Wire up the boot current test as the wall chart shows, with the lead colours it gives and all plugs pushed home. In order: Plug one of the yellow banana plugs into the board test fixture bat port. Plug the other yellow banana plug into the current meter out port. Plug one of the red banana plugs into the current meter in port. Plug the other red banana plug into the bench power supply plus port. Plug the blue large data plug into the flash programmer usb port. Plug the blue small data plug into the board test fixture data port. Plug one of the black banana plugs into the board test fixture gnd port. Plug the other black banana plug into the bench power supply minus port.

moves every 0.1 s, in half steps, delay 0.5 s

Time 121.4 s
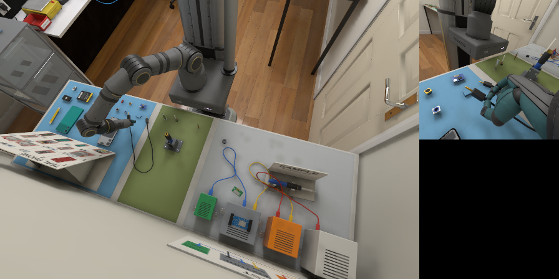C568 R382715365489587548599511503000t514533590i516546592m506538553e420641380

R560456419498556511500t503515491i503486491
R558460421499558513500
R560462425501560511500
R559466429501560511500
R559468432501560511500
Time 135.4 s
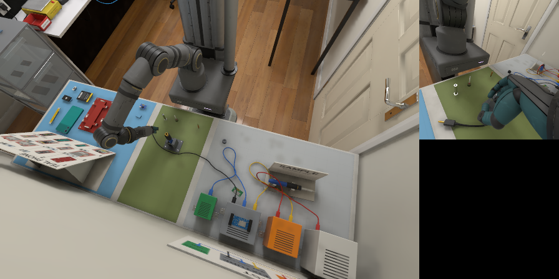C568 R415701346487589544598505519007t515525590i515553592m506536563e439629375

hold
R499502502
hold
hold
R495514509503502503500t500504500i501497500e504506493
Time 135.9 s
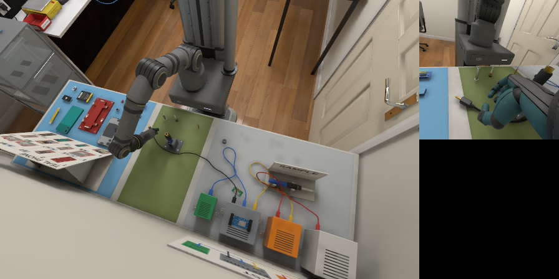C568 R410717350480588543590500543007t515525590i515553592m506536563e436637370

R490528518505502504500t500503499i501496498m500500499
R487542524507502504500t500501500i500498500
R487542521507502504500i500498499
R491536516t501505497i501494497m500500498
R494526510t500502500i500499500m500500501
R496516507t500504499i500496499m499500500
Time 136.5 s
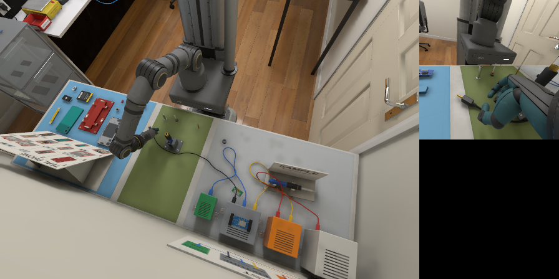C568 R409720352479588544591500543004t515527590i515551591m506536563e436638370

R496510507t499499502i499503502m499500501
hold
R498504506
hold
R499500502
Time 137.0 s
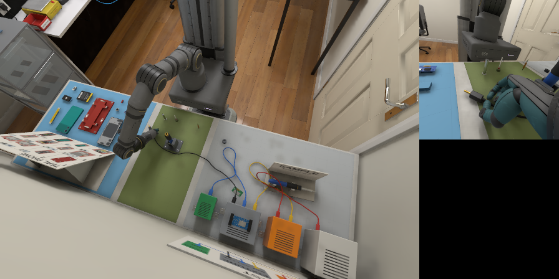C568 R408726355478586547591500542000t515530589i516548590m506536562e435641368

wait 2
Rt500505500i500496500
hold
Ri500495500
Rt500501499i500498499
Rt501508495i501492495m500501499
Rt502513492i503487492m501500497
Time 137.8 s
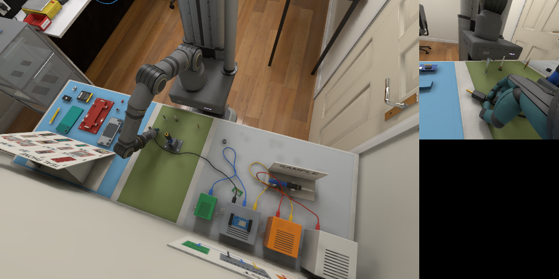C568 R407727356478586547591500542001t514529590i515550591m505536562e435641368

R500498500t502511494i502489494
R500492500t501506497i501494497m500500497
R500484500m500500497
R499472502
R499462502i501494497m500500497
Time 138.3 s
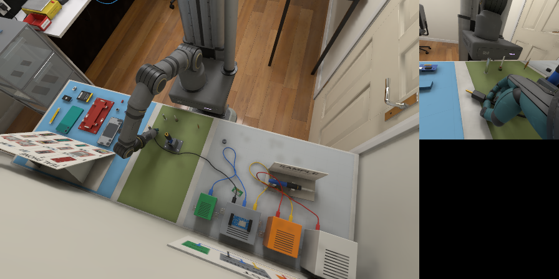C568 R407727356478586547591500542000t515533590i516547591m505536561e435642368

R499456502
R500456500
R500460500m500501498
R500470500
hold
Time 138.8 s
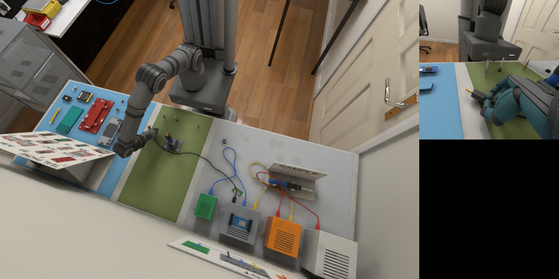C568 R407724356478586546591500542000t515533590i516546591m506536557e435639369

hold
hold
R498498499
hold
hold
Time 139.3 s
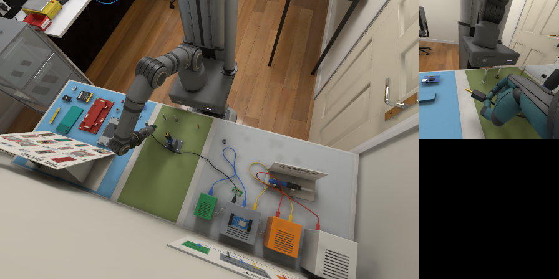C568 R407717356478586546591500542000t515533590i516546591m505537554e436635371

R502484489497508500500
R505466476496516502500
R509446460490528502500
R511434451487538502500
R513428445483548501500
R516426442483554501500t501508496i502492496m500501499
R517428444482556500500t501510495i502491495
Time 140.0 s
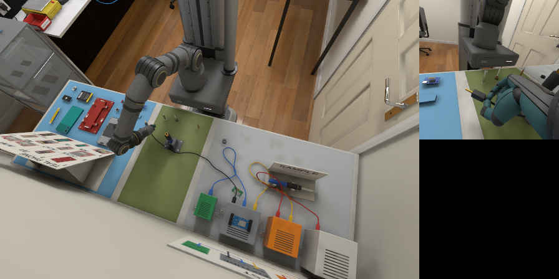C568 R407715355479586546592501540000t515533590i516546591m505537553e436635372

R519430445483558498500t502511494i502490494
R519434448483560496500t502513492i500488492
R521436449485560493500t503514491i501487491e506478521
R522440450488560492500
R526442451491560489500
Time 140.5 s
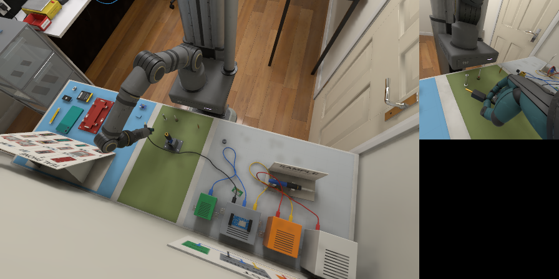C568 R410702344491590542599505512000t515533590i517546591m505538553e435631375

R531446453494560489500
R535450454496560489500
R544456453501560487500
R549460453503560487500t503513493i502488493
R556464454506560487500t503511494i502489494
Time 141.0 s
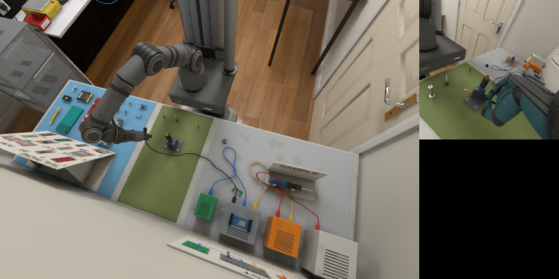C568 R415689333509594533595501470000t513534590i516546591m505538552e436626379

R561466455509560487500t503512493i502488493
R568470453511560488500t503511494i502489494
R573472452512558486500t503513492i502488492
R578476454512554489500t503514491i502487491
R578478454514550491500t504515491i503486491
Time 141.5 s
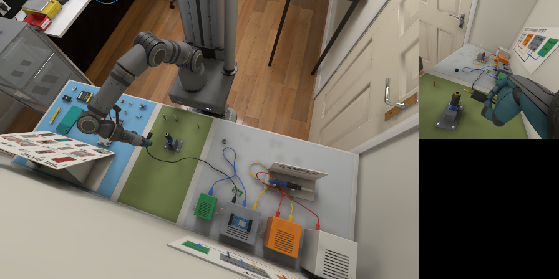C568 R424680324529593524575494434000t513534590i516546591m505538552e441620385

R571482458511540494500
R559486466510532495500t503513492i502488492
R540490479t502509495i501492495
R520494489t502507496i501493496
hold
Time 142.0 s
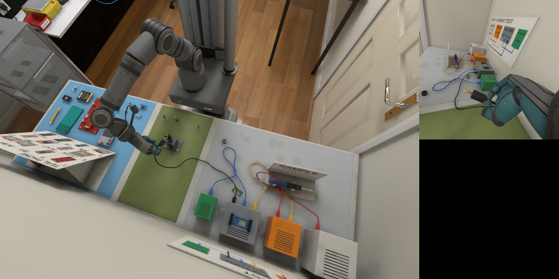C568 R439674314545588517542496409000t513534590i516546592m505538552e449614391

hold
hold
hold
hold
R497500500
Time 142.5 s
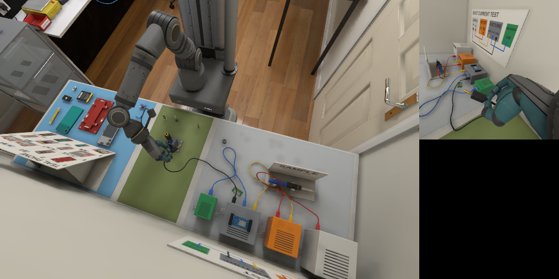C568 R449672308550586513526500403000t513533590i516546592m505538552e452612393

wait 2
B500502500
B500508500
R500500500 B500516500
B500526500
B500535500
B500543500
B501550500
B501556500
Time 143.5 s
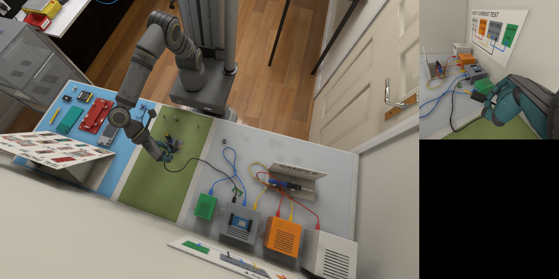C568 R451672308550586513526500403000t513533590i516546592m505538552e455612392

B500562499
B500567499
B500571500
B501573500
B501574500
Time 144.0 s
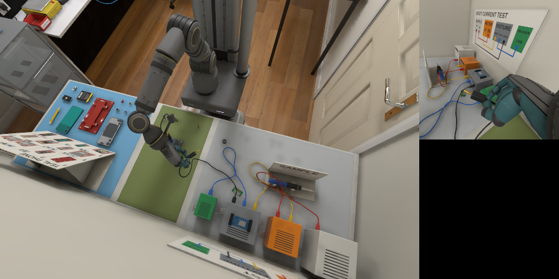C568 R470672301550586513526500403000t513533590i516546592m505538552e477612385

B501575500
B500574500
B500571499
B500567499
B501563500
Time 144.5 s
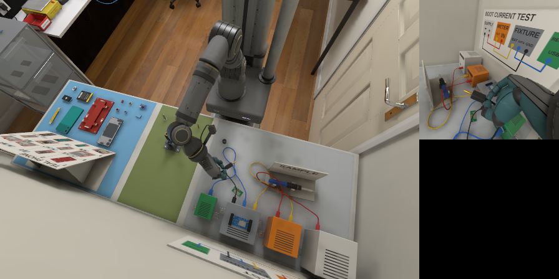C568 R504672290550586513526500403000t513533590i516546592m505538552e511612373

B501558500
B500551500
B500544500
B500536500
B500527500
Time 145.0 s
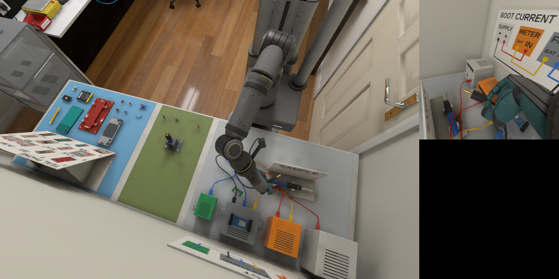C568 R539672278550586513525500403000t513533590i516546592m505538552e545612361

B500518500
B500509500
hold
hold
hold
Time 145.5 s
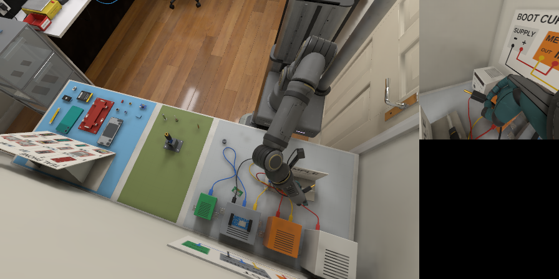C568 R561672270550586513525500403000t513533590i516546592m505538552e565612354

hold
R511504496506508502500
R524510494512518505500
R540516490520530507500
R549518487526540510500
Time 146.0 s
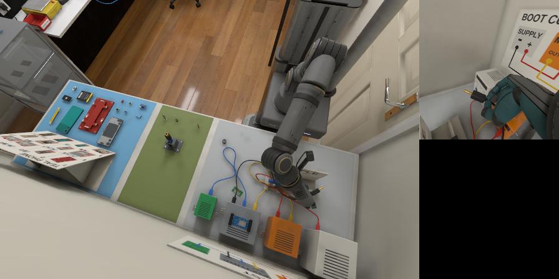C568 R564672269550586513525500403000t513533590i516546592m505538552e567612354

R552520487532548512500
R552520487532552515500
R549520487534554516500t503509495i502492495
R547518485534554516500t503510494i502490494
R544516486532554518500t503512493i502489493
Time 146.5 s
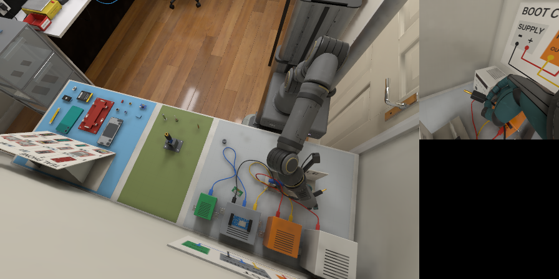C568 R568674268549586514515508401000t513533590i516546592m505538552e570611356

R543518487532554518500t502510494i499490494
R540518490531554519500t503511494
R539520489528554519500t504513493i503488493
R538520490527554518500t503512493i501489493
R536520489524554518500t503513492i501488492
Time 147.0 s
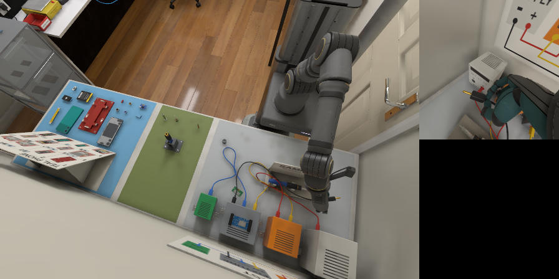C568 R578678266546587518478531407000t514533590i518545592m505538552e577610356

R535520490522554517500t504514491i503487491
R533522492518554516500t504515491i503486491
R533524492515554516500
R532526494511554515500
R531528492509554514500
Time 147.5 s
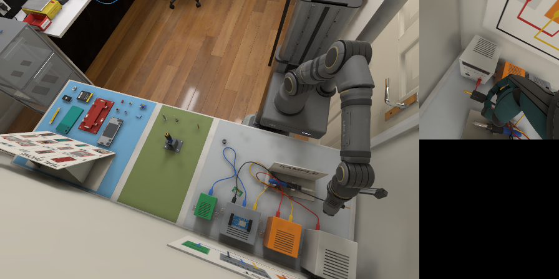C568 R586682263542589520443543430000t513534590i516545592m505538552e584614350

R529530494506554511500
R527532494502556510500
R527534494501556508500
R524536494496556507500
R521538494495556503500
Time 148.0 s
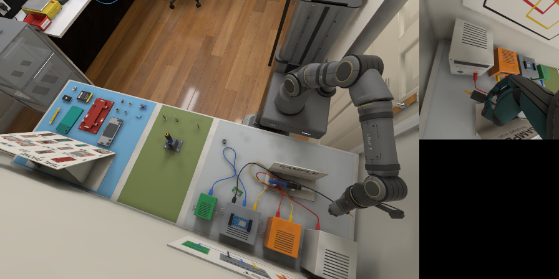C568 R593687262538591516417541462000t513534590i516545592m505538552e592620343

R520542496490556502500t504513492i503487492
R515544498489556501500t503510495i502491495
R513548498486556498500t503507496i501494496
R510552498484556494500
R510556498481556491500
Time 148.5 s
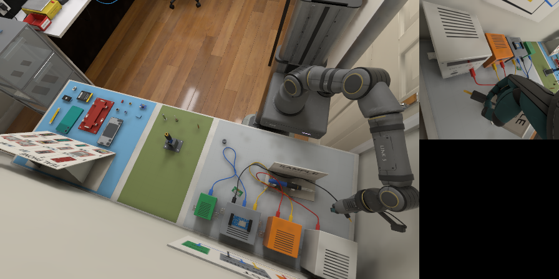C568 R599694260536593502407536498000t513534590i516545592m505538552e599626339

R508560497481554491500
R507558495482546493500
R505554494485536493500e520518496
R501548487490522494500
R496546480
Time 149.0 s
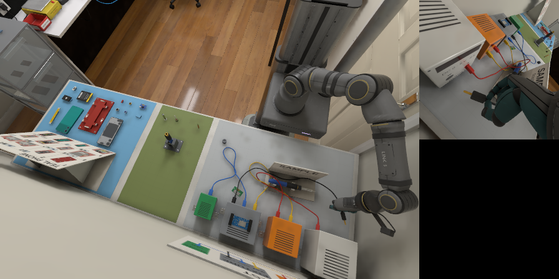C568 R602704258534592480413538531000t513533590i516546592m505538552e603629338

R496532480
hold
hold
hold
hold
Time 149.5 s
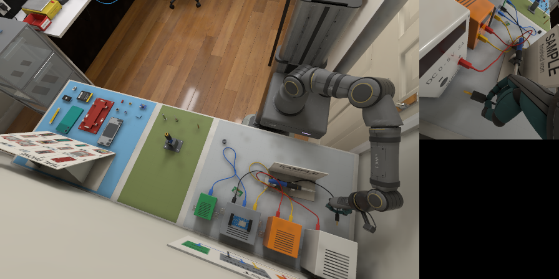C568 R604715256530587462426547548000t513533590i516546592m505538552e606634336

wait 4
R497498495500504500500
R495496490500506500500
R492498482500508500500
R488498477
R485498468500504500500
R485498466
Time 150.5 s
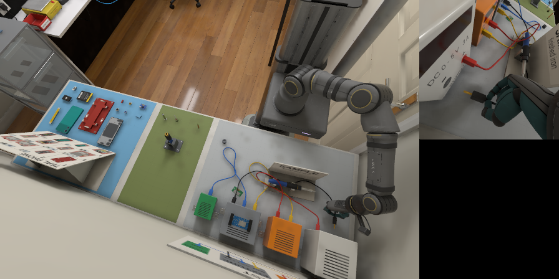C568 R603718254530587461427547549000t513533590i516546592m505538552e606636334

R488498471
R490500478
R493500483
R493500486
R495498490
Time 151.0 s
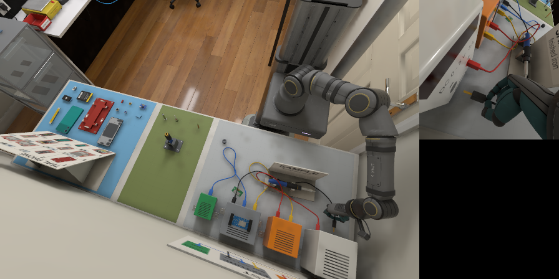C568 R602718250528587460428547552000t513533590i516546592m505538552e604640330

hold
R495498496t503509496i502491495
Rt503510495i502490494
Rt504511494i503489493
Rt504513493i503487492
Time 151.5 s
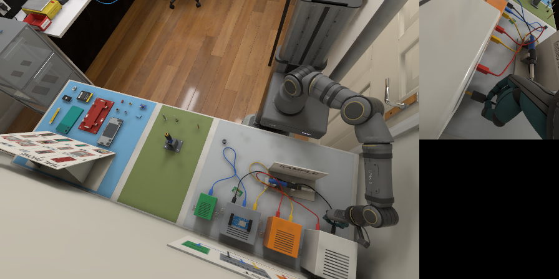C568 R601718246528587460429547552000t513533590i516546592m505538552e603643328

R494500495t505517489i504484489
R492500491
R492500485i504483488
R492500482
R493498483
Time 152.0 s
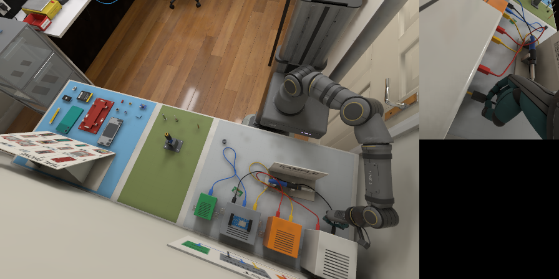C568 R601718245528587460429547552000t513534590i516546592m505538552e603643328

R492498482
R492498482
hold
R492500488
hold
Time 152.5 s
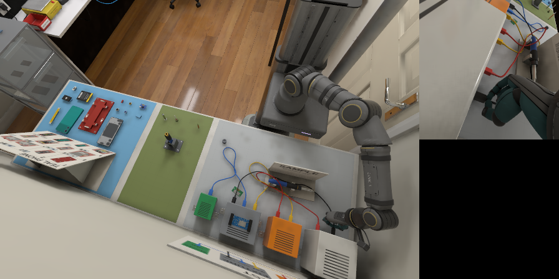C568 R600718244528587460429547552000t512534590i516546591m505538552e602645326

hold
R495498496
R498498499
R500498503
R500498503
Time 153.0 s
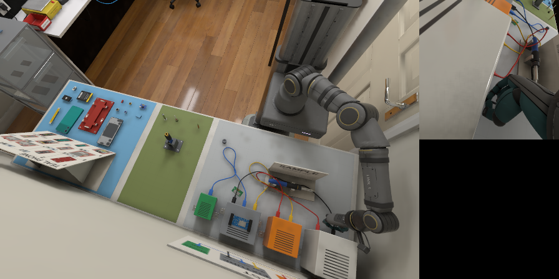C568 R600718242528587460429547552000t512535590i516546591m505538552e601647325

R500498503
hold
hold
hold
Rt505514491i503486490m500499501
R498498499t503505496i501494495m500499504
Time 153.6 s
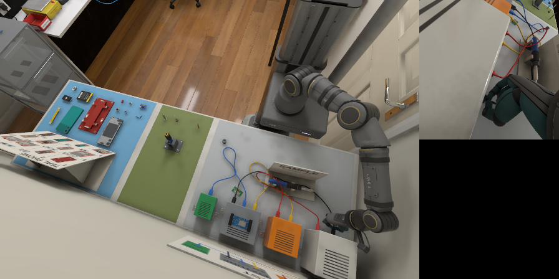C568 R600718243528587460429547552000t512535590i516546591m505538552e602646326

Rt502494500i499505499m500500506
Rt503490501i499508500m500499509
Rt503489501i499509501
Rt502491501m500499503
Rt501496501i500502501m500500501
Rt499500500
R499498502i500499500
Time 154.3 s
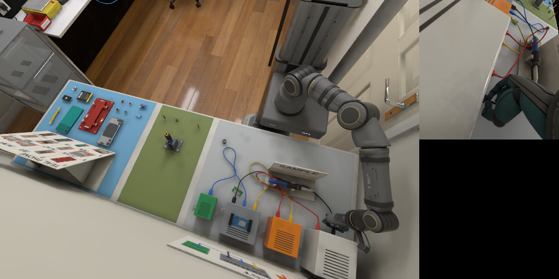C568 R600718243528587460429547552000t513531589i515550591m506537558e602646326

R497496503
R496488507t500501500
R492472512
R490448523
R490420536
R495398551
R503384561
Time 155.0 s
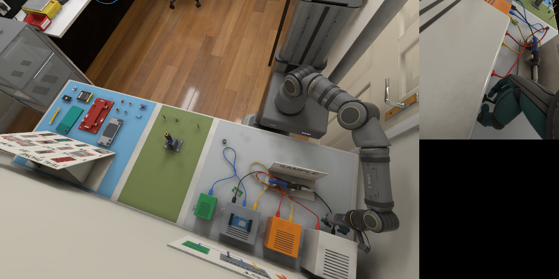C568 R600718243528587460429547552009t514524590i515555592m506536562e602645326

R507400556
R505434536
R501470517
hold
hold
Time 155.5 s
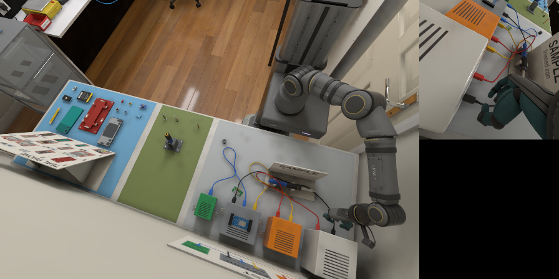C568 R599704249529587459429547551009t515524590i515555592m506536562e602633334

hold
R506462521t499494501i499506500
R513428543t499489501i499511499
R517410554t498486502i498515501
R515422550t499489501
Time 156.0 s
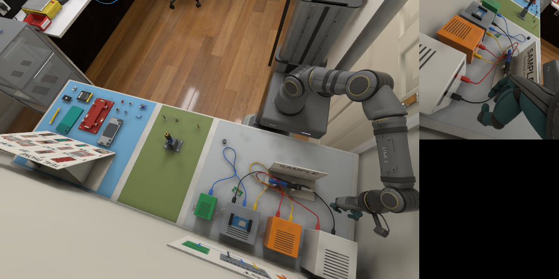C568 R600694255528587460429547552009t515524590i515555592m506536562e602627339

R508450531t499493500
R502474515
hold
hold
hold
hold
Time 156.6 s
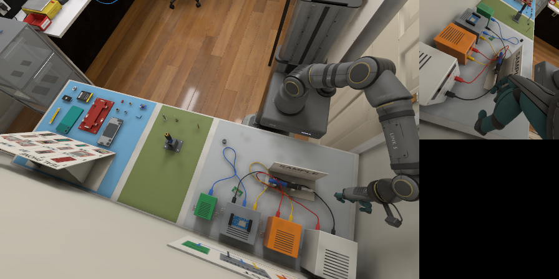C568 R602681262529587459429547551030t513510592i513569593m506536562e600620348

hold
hold
hold
hold
hold
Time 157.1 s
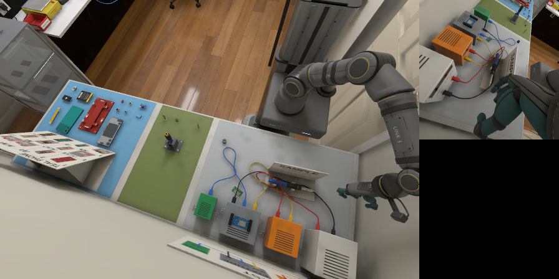C568 R603679264528587460429547552032t513508592i513570593m506536562e600619348

hold
hold
hold
hold
hold
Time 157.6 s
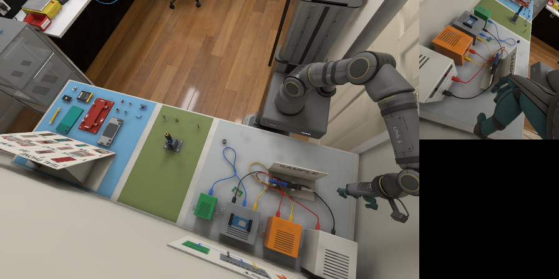C568 R603679264528587460429547552032t513508592i513570593m506536562e600619348

done
